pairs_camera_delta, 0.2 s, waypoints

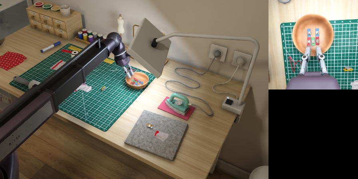R -21 -75 1459, 39 83 40, -52 56 -65, 14. Camera 943, 0 -76 -65

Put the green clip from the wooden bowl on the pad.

position x=+2 y=+7 z=+7 rotation rx=+4.0 ry=-4.6 rz=+4.6
